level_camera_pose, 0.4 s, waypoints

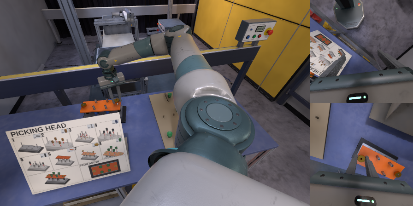R -224 585 614, 0 100 0, -91 0 -42, 29. L -464 354 -15, 0 100 0, -46 0 -89, 128. Base. Head -62 45. Camera 721, 0 70 71, 100 0 0
R444646403500600500409500458029 L384589246500600500454500411128 B500500500 E500500

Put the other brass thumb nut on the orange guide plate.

R444649403500600500409500458019
